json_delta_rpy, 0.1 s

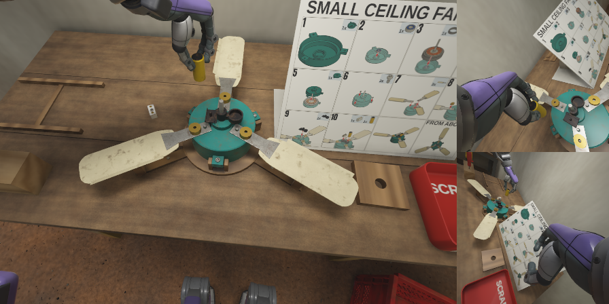R 364 -415 323, 0 -1 -100, 74 67 0, 16, tips 17 25 106, 17 69 108, 6 44 74, -10 40 66. L 500 98 193, 0 0 -100, -85 53 0, 17, tips 15 -30 124, 24 -63 125, 6 -63 125, -10 -43 56. Base. Head 6 61. Camera 159 6 468, 48 5 -88, 10 -100 0

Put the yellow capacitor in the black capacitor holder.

{"right": {"grip": 0.17}, "left": {"position": {"x": -11.7, "y": -18.1, "z": 4.6}, "rotation": {"roll": -0.2, "pitch": 0.0, "yaw": -3.0}, "grip": 0.02}}
